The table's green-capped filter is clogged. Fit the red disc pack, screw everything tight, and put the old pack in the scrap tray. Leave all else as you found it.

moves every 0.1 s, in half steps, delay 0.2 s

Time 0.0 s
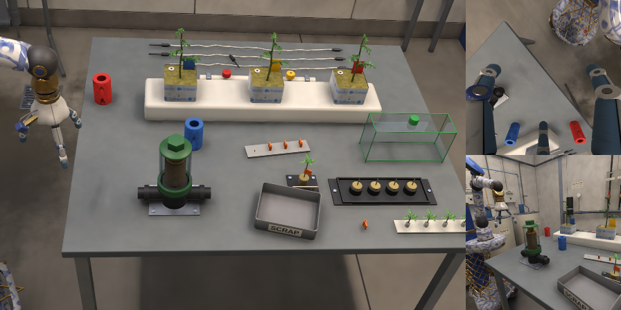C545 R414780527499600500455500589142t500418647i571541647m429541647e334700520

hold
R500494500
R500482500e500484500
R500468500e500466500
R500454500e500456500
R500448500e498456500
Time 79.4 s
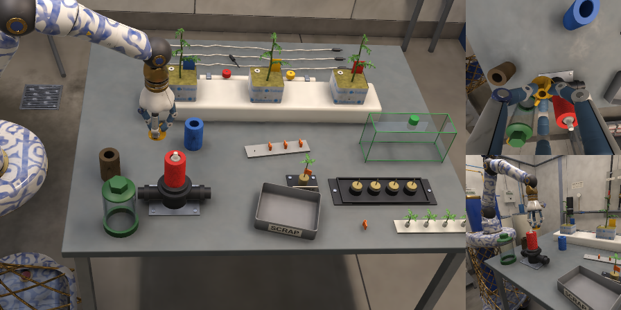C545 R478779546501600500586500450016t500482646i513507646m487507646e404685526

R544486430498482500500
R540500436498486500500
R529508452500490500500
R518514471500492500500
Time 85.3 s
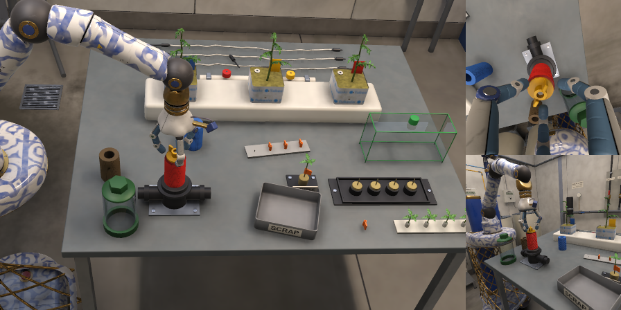C545 R490780524500600500433500426054t500465647i530517646m470517646e413691530

R496500460500478500500
R488500459500478500500
R476498467500478500500
R465500480500478500500
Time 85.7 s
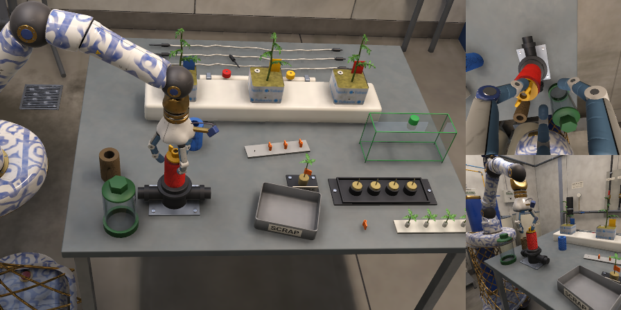C545 R489780516500600500446500416055t500463647i530517646m470517646e412691526

R464500498500478500500t500504499
R467500518500478500500t500504499
R480500535500478500500
R496500542500476502500
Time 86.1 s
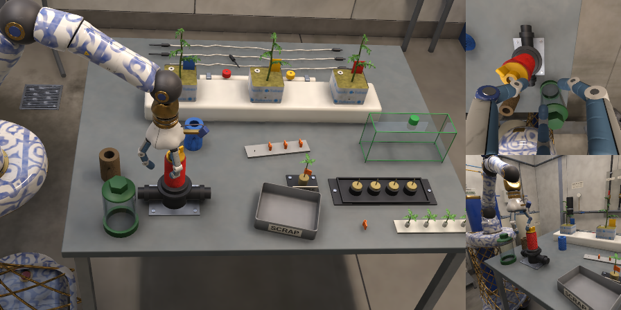C545 R483780515501600500459501409053t500466646i530517646m470517646e407687525

R518500541500476502500t500498501e514508503
R534502534500478500500t500497501
R545502517500478500500t500496501
R548500501500478500500t500496501
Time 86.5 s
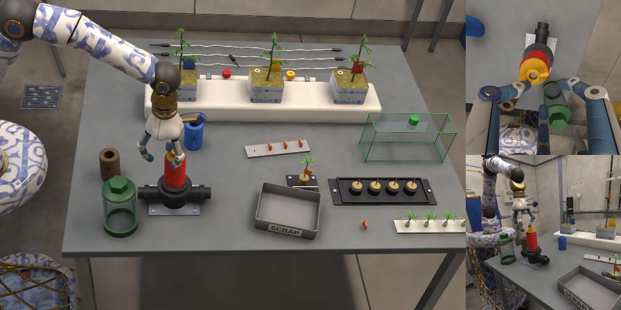C545 R485780523500600500475500403051t500468646i530517646m470517646e409688526

R547500481500478500500t500496501
R536500466500478498500
R519500457500480498500
R501500456498480500500
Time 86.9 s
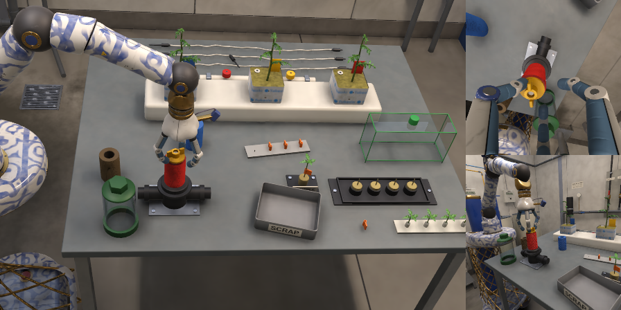C545 R494780520500600500492500400055t500462647i530517646m470517646e416693524

R484500465498478500500t500503499
R471500476500478500500t500504499
R462500496500478500500t500505499
R461500514500478500500
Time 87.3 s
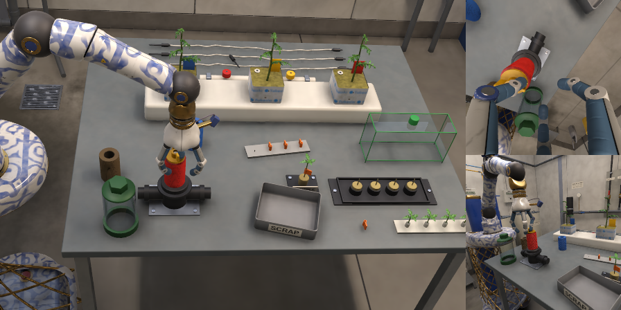C545 R491781513500600500509500400054t500464647i530517646m470517646e415692520

R474502533500478500500
R492500542500478500500
R509500545500478502500t500497501
R526500542500478502500t500496501
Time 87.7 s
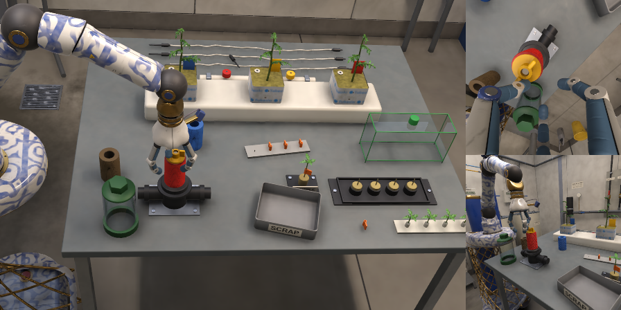C545 R487780519500600500525500403051t500468646i530517646m470517646e410689522

R540502528500478500500t500496501
R549502513500478498500t500496501
R547500493500478498500
R539500476500478500500
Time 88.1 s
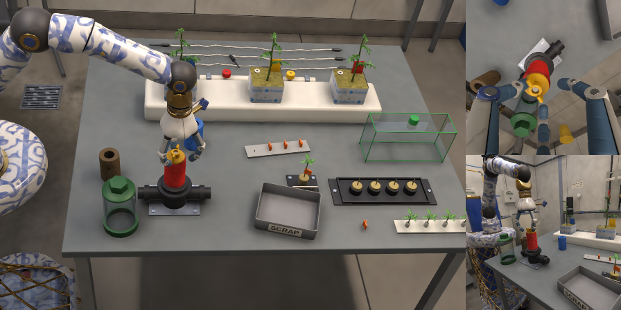C545 R494781524500600500539500408054t500464647i530517646m470517646e416693523

R524500465500478500500
R510502459500478500500t500503499
R490500463500478500500t500504499
R474500472500478500500t500505499
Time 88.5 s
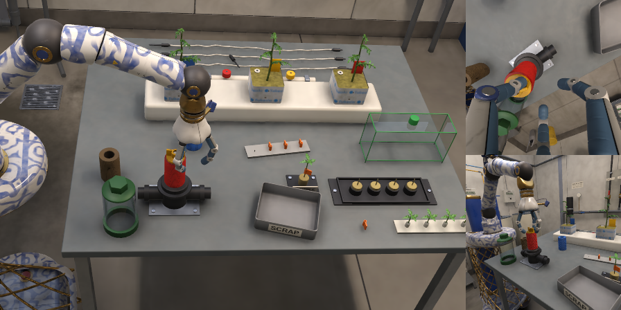C545 R500781518500600500554500416056t500461648i530517646m470517646e421697520

R461500488500478500500t500504499
R461500508500478500500t500501499
R470502528498478500500t500499500
R480500541500478500500t500497501
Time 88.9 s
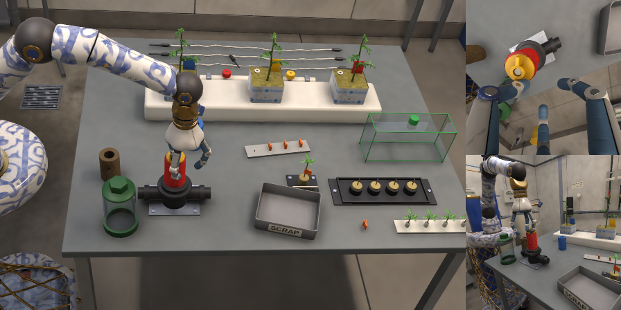C545 R493781515500600501566500425051t500468646i530517646m470517646e416693518

R497500548500478500500t500496501
R515500547500478500500t500496501
R534502538500478500500t500496501
R543500527500478500500
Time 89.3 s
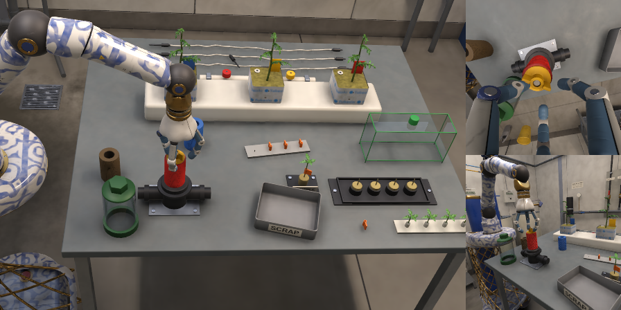C545 R493781525500600500579500439053t500465646i530517646m470517646e415692520

R529500518500478500500
R509500513500478500500
R486500507500478500500
R470500502500480500500t500502500
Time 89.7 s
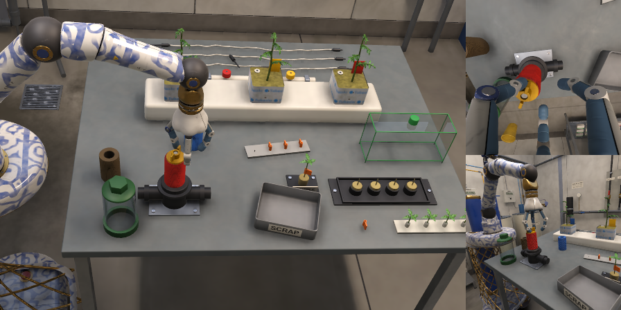C545 R498781529500600500587500451055t500462647i530517646m470517646e420696522

R460500492500488500500
R461500484
R477500487
R492500494
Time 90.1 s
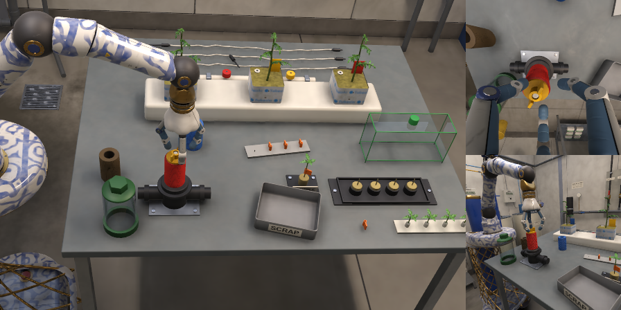C545 R491781527500600500591500460054t500464647i530517646m470517646e414692520

hold
hold
Rt500504499i498499500m502499500
Rt500506499i496498500m504498500
Rm504498500
